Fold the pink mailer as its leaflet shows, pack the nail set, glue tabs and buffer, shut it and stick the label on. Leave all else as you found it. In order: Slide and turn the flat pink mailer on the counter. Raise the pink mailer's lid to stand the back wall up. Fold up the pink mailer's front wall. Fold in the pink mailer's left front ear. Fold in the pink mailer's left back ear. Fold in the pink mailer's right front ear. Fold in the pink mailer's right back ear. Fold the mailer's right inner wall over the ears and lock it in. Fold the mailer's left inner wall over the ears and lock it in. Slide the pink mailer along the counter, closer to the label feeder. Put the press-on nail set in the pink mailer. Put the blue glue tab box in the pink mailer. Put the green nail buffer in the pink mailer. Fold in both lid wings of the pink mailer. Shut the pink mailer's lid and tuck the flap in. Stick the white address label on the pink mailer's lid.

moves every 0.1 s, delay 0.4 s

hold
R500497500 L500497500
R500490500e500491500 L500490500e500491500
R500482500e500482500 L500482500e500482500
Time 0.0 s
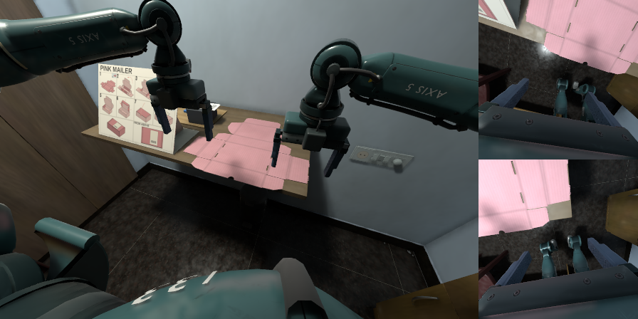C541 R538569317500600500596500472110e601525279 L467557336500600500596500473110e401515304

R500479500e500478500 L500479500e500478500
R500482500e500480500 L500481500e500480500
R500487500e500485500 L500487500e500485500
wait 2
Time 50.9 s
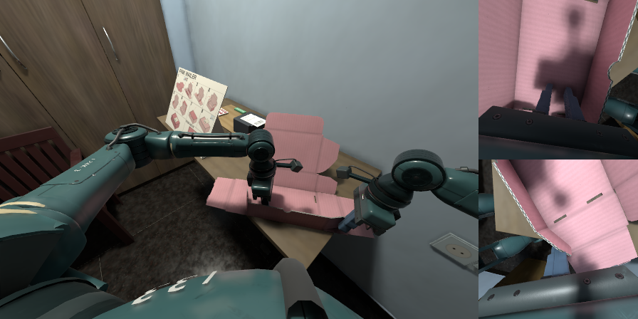C541 R570605302480598501549509587000e628558245 L522610322517598496475501403024e439557324

R470502503
R471502494
R474503489
R484502491
R497501499
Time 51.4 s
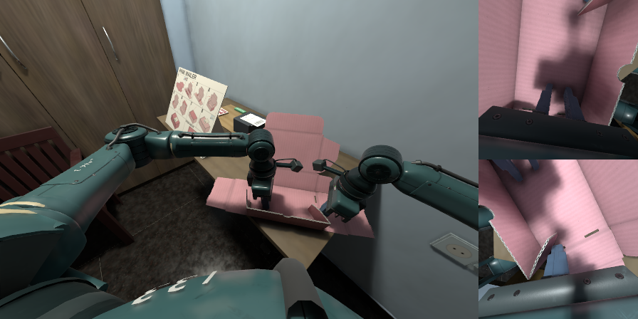C541 R556608309480598505549505587000e622562256 L523610322517598496475501403024e439557324

R507501512500502504500
R517499525501504507500
R527498529504505509500
R533497525506506511500
R540498518508506511500
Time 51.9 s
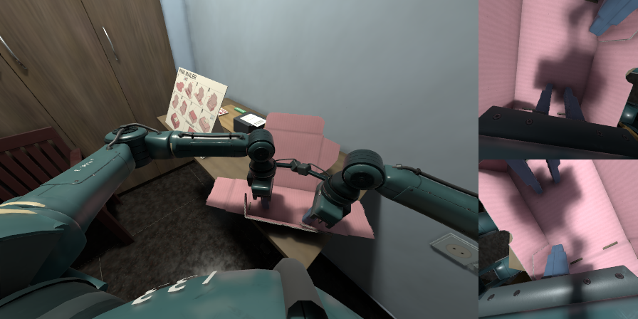C541 R550608308478597506549506587000e620563258 L523610322517598496475501403024e439557324

R545498511508505510500e519494462
R548498505506504509500
R547497506503504508500
R539499519500504507500
R528500534497504506500
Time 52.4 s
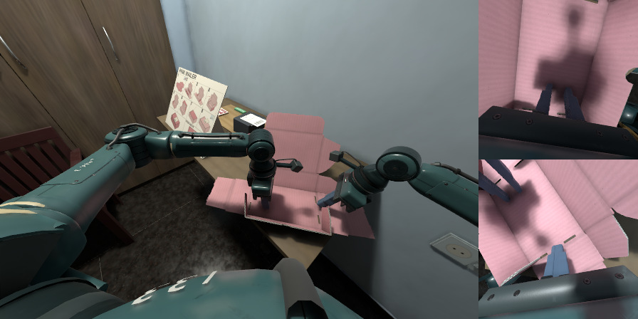C541 R568607319462590519557506582000e628562244 L522610322517598496475501403024e439557324

R517501544495504505500
R508501544495504504500
R492502531497503502500
R479503515
R480504494501499498500e502499496
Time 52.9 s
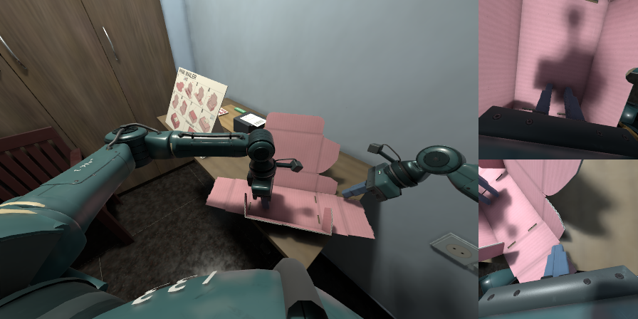C541 R587605331452585522561515578000e627563246 L522610322517598496475501403024e439557324

R487503478504497497500
R492503470505496496500
R491504469505495495500
R487506473505493492500
R485505478506492489500
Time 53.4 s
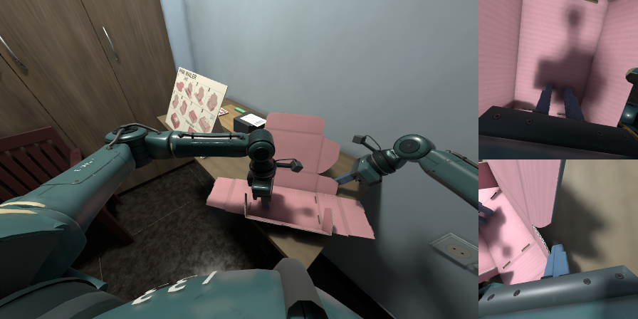C541 R580606335452585522562514577000e625564250 L523610322517598496475501403024e439557324

R483504483506491487500
R481502488506491486500
R476501495504492487500
R472501502503494488500
R471502508502496490500
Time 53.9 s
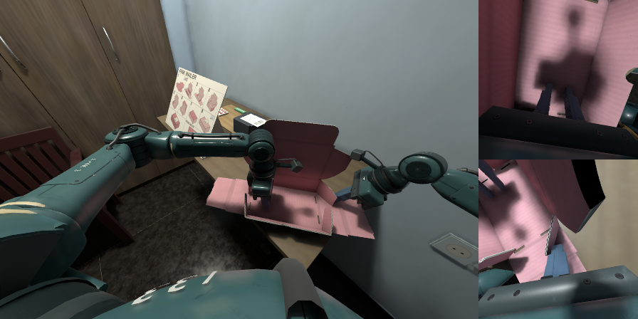C541 R573607322464589527552495585000e629562241 L522610322517598496475501403024e439557324

R473502514502498493500
R478503521502499495500
R483504524502500496500
R491502517e490498516
R497500504
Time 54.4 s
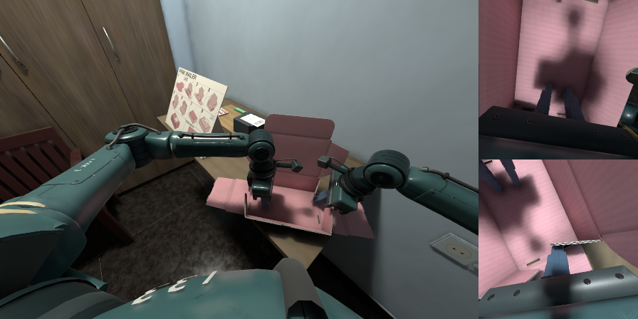C541 R559608323480593530541480589000e623564254 L522610322517598496475501403024e439557324

R499494488
R498487476499500500510
R499476475495498500500
R501468480491495500524
R504468487489495500500
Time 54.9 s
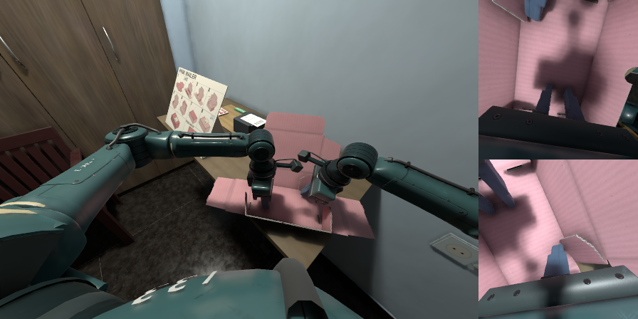C541 R554607328484593532540477588000e619563260 L522610322517598496475501403024e439557324

R505474492489495499521
R505484495491496498500
R506492497494497498518
R507497499496498498500
R507499500497498498519
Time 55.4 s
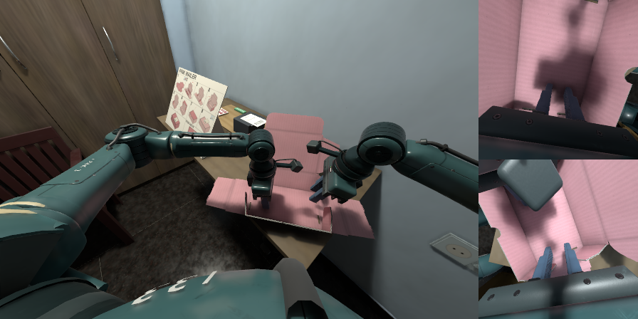C541 R555592318483597517534489593033e620556261 L522610322517598496475501403024e439557324

R507500500498498498500
R507500500498498498519
R507501500498498498500
R507501500498499498518
R507501499497499498500
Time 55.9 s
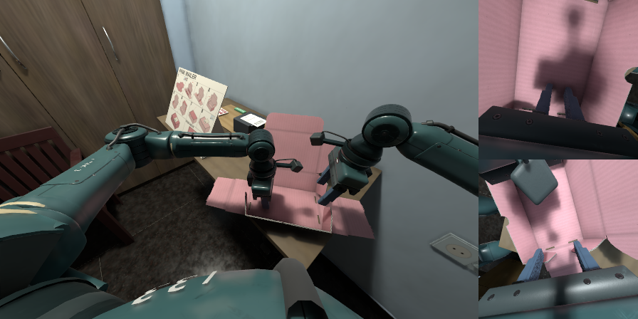C541 R558590316486599509530495595065e620554262 L522610322517598496475501403024e439557324

R507501499497498498519
R507501500498498498500
R507501500498499498500
hold
R502500501
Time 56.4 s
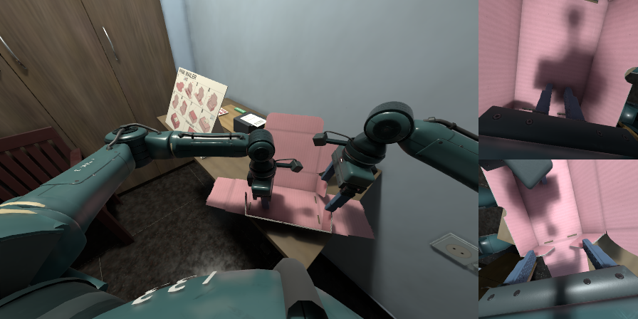C541 R562590315490599504526499596100e620553262 L522610322517598496475501403024e439557324

hold
R501501501500499500500
R500501501
R500501501
R500501502500500500497
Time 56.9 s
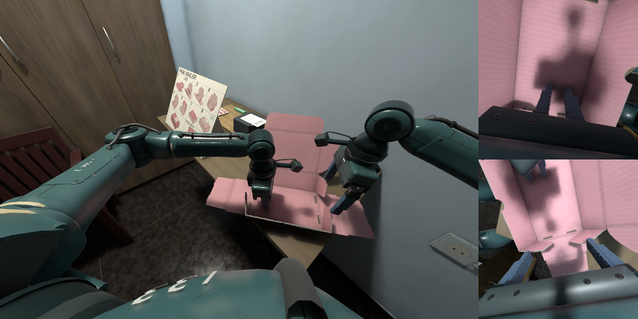C541 R564590315491600503526500597106e620552262 L522610322517598496475501403024e439557324

R502505504
R503509507500498500497
R503511508500497500500
R502510507500498500489
R501508505500499500500
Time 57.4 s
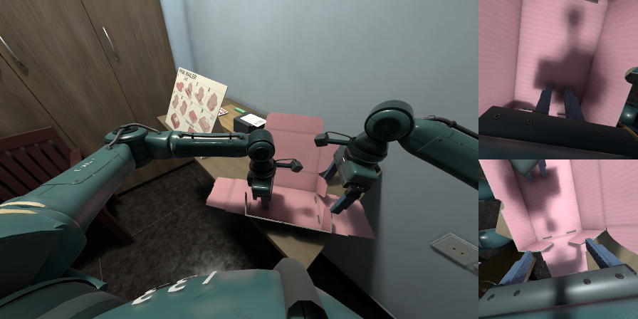C541 R564590316491600503525500597103e620553263 L523610322517598496475501403024e439557324

R500507502501499500486
hold
R500508500500500500487
R500508500
R500508500500500500488
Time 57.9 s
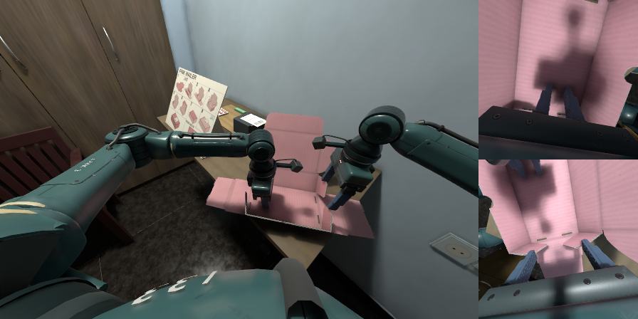C541 R565594319492600504521498598080e619554263 L523610322517598496475501403024e439557324

R499509500
R499509500500500500488
R499510499
R500510500499500500490
R500511500
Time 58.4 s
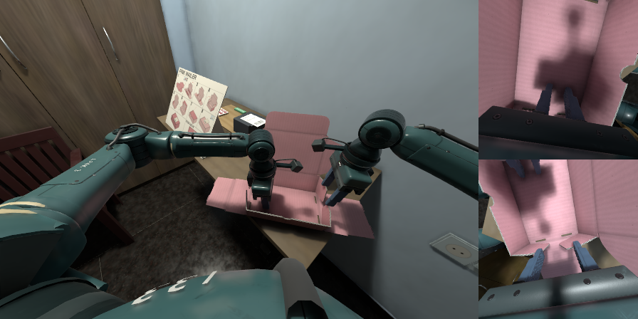C541 R564595319492599506521495598055e620555262 L523610322517598496475501403024e439557324

R500510500499500500492
R500512500
R500511501 L500508499499500501508
R500512501 L499494500499499501500
R500512501 L498478501499499501520
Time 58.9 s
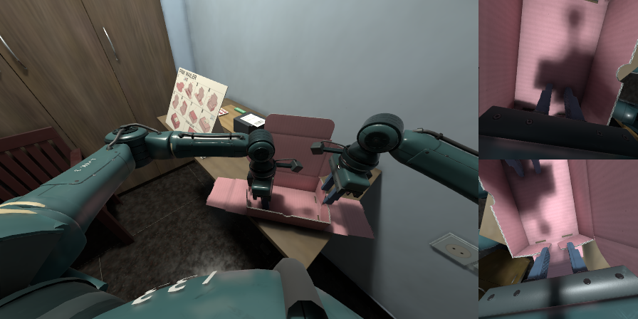C541 R564596318492599508521494598027e620556262 L523610322517598496475501403024e439557324

R500512501 L497468505500499501500
L496470505500498501517
L495474506500498501500
L494477506500499502517
L492484506500499503500
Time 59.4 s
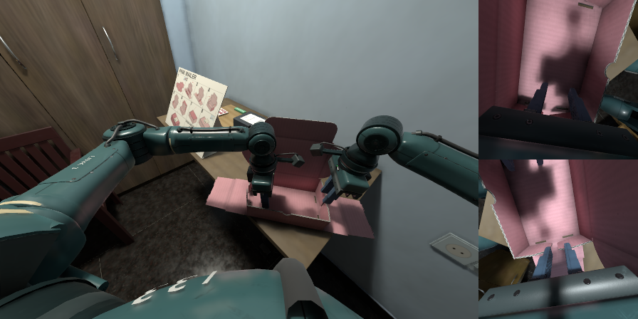C541 R564597318492599508521494598025e620556262 L522602323515599496476500403045e439553325

L489491506501499503517
L486497507501500503500
L484501507500500503516e490493499
Re500501500 L484503507500500503500e488495498
L486502506500500503500
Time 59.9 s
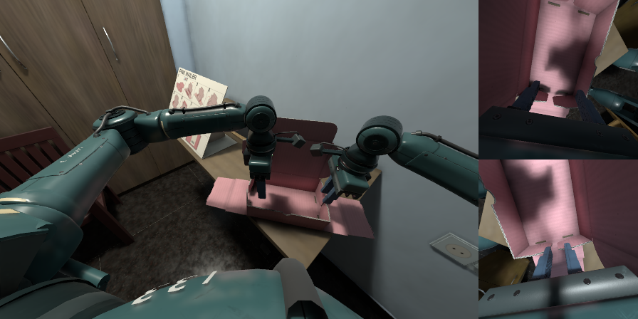C541 R564597318492599508521494598025e620556262 L517591325512599498479500402079e437547325

L491502504
L496503502500500501500
hold
L500501502
hold
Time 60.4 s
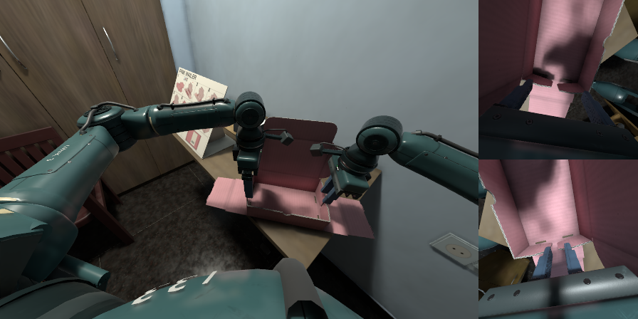C541 R564597318492599508521494597024e620555262 L510591327507600498479500402095e432546325

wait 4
L501502502
hold
hold
hold
L500508502
L500514502
L500515502
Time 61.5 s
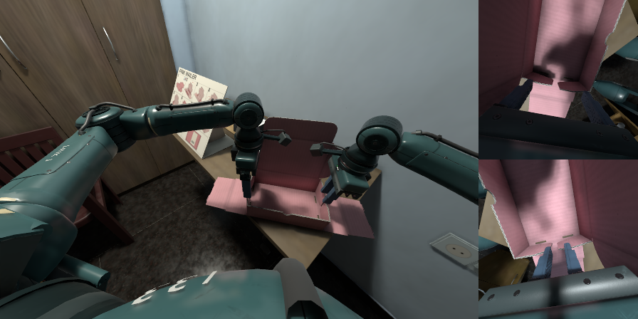C541 R564597318492599508521494597024e620555262 L509592328507600498479500402095e432546324

L501512501
L501511501
R501510500498500500512 L501514501
R501498499 L501515501
R503487497498501501525
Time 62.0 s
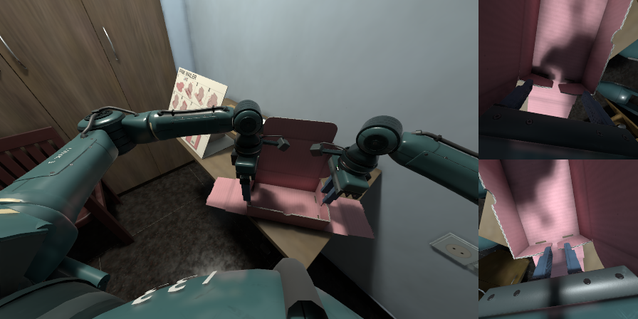C541 R564597318492599508521494597024e620555262 L509596328507600498478500402095e431548324

R503486496500501503500
R504489494501501503519
R505494493500501503500
R505495494500501503520
R506495494500503503500
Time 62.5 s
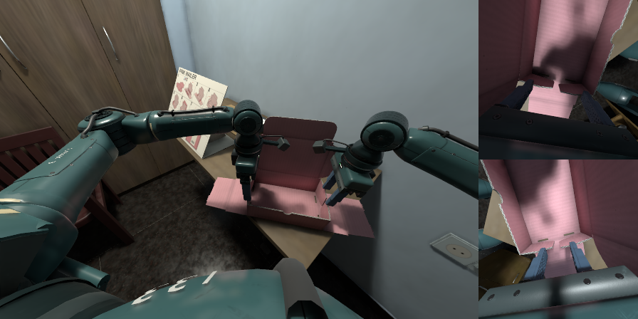C541 R565593317491599508522495597050e621553260 L509596328508600499479501402093e431548324

R507495494500506503512
R510496495499512503500
R512498496498516502503
R513499497497518501500
R513499497497519501503
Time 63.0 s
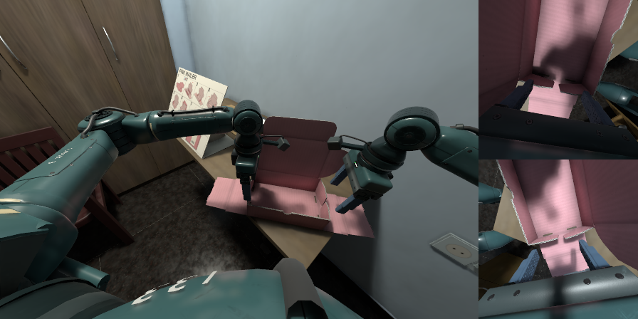C541 R567589312486599509528495596084e625553254 L509596328508600499479501402093e431548324

R513501498497519503500
R513502498497518505500
R513504499497517507500
R512504499497516508504
R512505500497516510500
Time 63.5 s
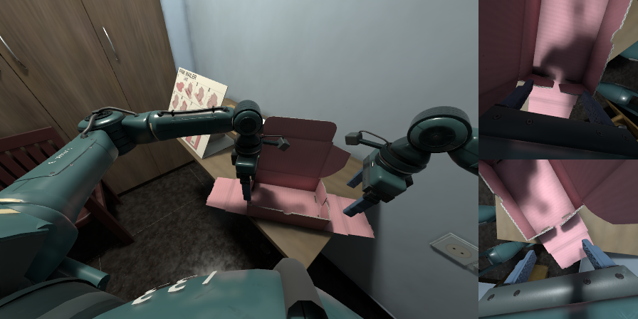C541 R574588310485598510558500581090e628552248 L509596328508600499479501402093e431548324

R512506500497515511500
R513506501497514512500
R512506501498514512504
R512507501498514512500
R512506501497514513500e504499481
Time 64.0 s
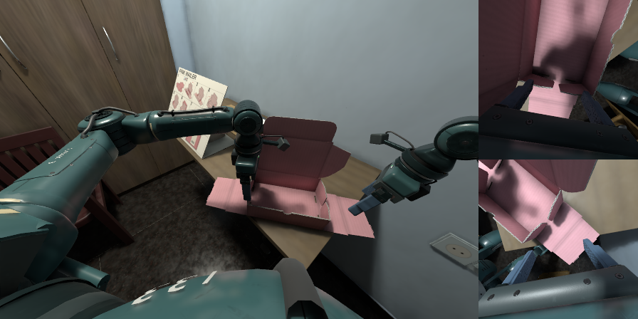C541 R581590309472595511579516560094e631554239 L509596328508600499479501402093e431548324

R511506501497513514500e503498483
R510506500496512514500e503499482
R509506500495512514500
R507506500495511514503
R506506499495510515500
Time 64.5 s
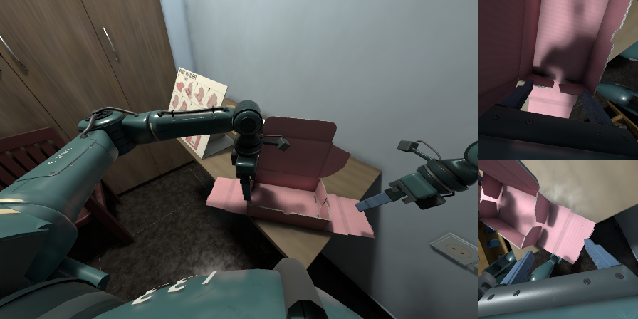C541 R587593308454587517585538537098e634554228 L509596328508600499479501402093e431548324

R506505499494510515500
R506505500494509515500
R505505500494508515500
R505505499494508515500
R505504500495508513500
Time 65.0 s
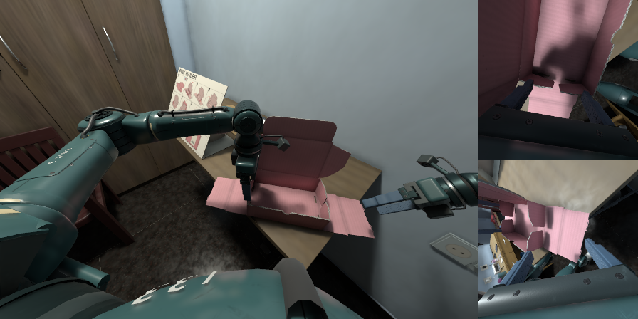C541 R590595307435573521576563515101e634555222 L509596328508600499479501402093e431548324

R503503500497505509500
R502502501498502505500
hold
hold
R500501501
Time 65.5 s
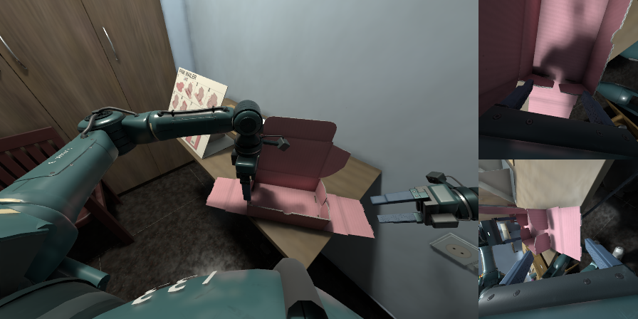C541 R593597307422558525559581499101e634557219 L509596328508600499479501402093e431548324

hold
R499502502
R492507504
R484512506
R481514506
R482512505
R485499504
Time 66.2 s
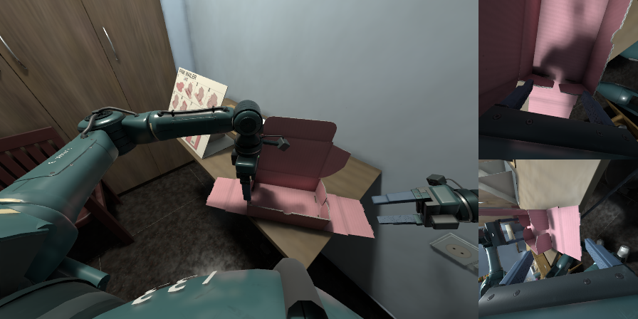C541 R592598307421557525558581498101e634557220 L509596328508600499479501402093e431548324

R487484504500499501493
R488474504500499503500
R487473504501499505485
R488476505
R489481504500500501482
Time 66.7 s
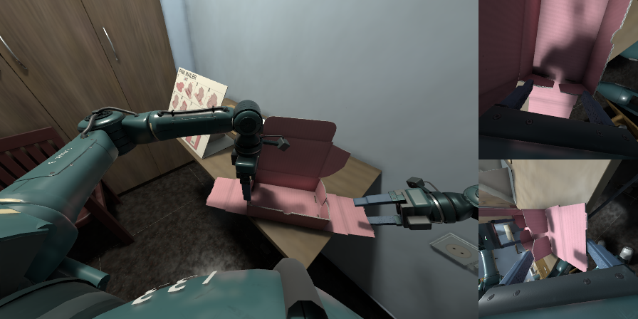C541 R584600309421557524558581498101e633559222 L509596328508600499479501402093e431548324

R487482505e501493505
R482482506500500499482
R476485507499500498500
R471489508499500498483
R468495509499500498500
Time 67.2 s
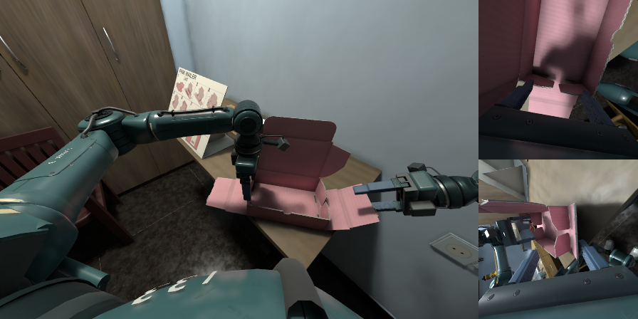C541 R577587311419553524555584499069e634557224 L509596328508600499479501402093e431548324

R468500509500500498483
R471507508
R476511507499501498482
R486513505499501496500
R494513504498501494485
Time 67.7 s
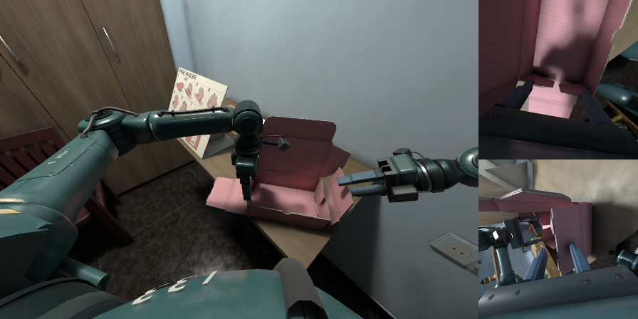C541 R562581314421557524558581498039e632558233 L509596328508600499479501402093e431548324

R498512503497501491500
R498510502496501487500
R500509502495501484500
R501507502494502483500
R501505503494502483500
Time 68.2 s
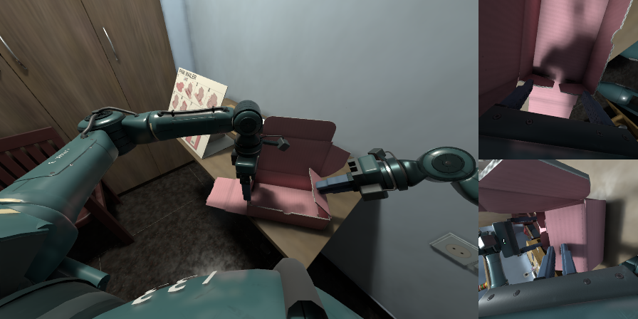C541 R554586317427564524565576496007e630559239 L509596328508600499479501402093e431548324

R501504503494502482500e492485524
R502503503494502482500e491484524
R503503503494502482509
R504503503493501483500
R505502502493501483519
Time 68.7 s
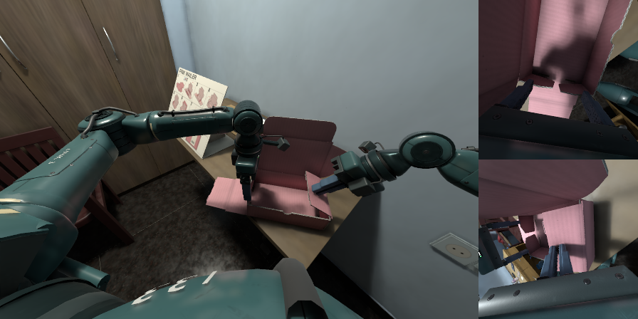C541 R553589317449584519584553488006e627553251 L509596328508600499479501402093e431548324

R506502502493501483500
R506502502492500485518
R507502501494500488500
R507502501496501492518
R507502500498501495500
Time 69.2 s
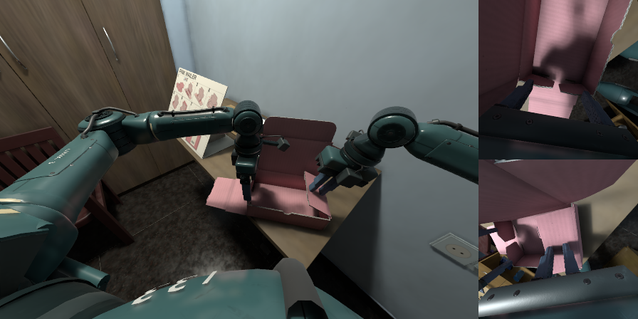C541 R555589317480598509596521481028e620546264 L509596328508600499479501402093e431548324

R508502500499500497518
R508503500499500497500
R507503500499500497500
hold
R502502501
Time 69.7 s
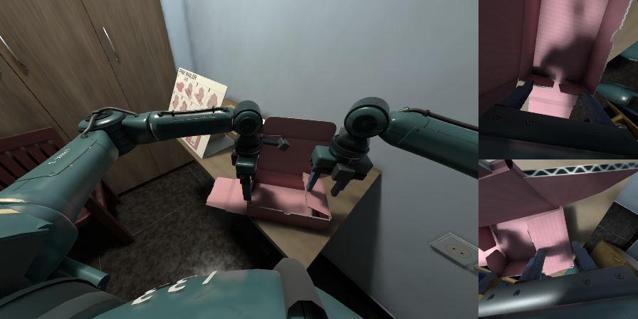C541 R559589317497600501598503479059e617543268 L509596328508600499479501402093e431548324

hold
hold
R501510502
R501519503500500501493
R499523504500500502500
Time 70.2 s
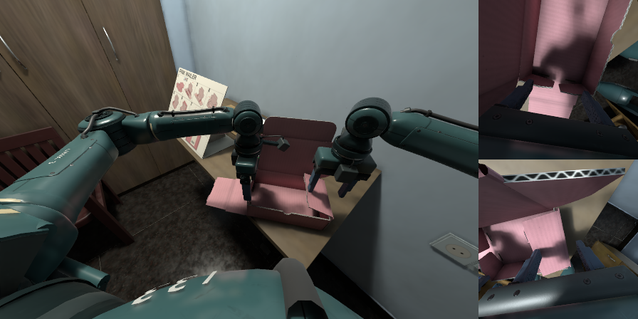C541 R561590317500600500598500479068e617543268 L509596328508600499479501402093e431548324

R497521504501500502481
R497519503500500500500e498505502
R499519502499500497486
R501518501498500493500
R503517500498500491494
